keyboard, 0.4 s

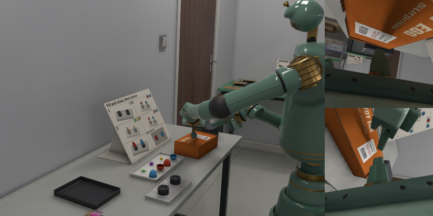R 273 507 1699, -73 48 48, -40 -87 28, 0. L 196 544 1741, 29 61 74, -93 1 36, 0. Base. Camera 650, 1 24 97, 100 -2 0

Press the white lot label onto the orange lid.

R> a26 f43 w14 L> f26
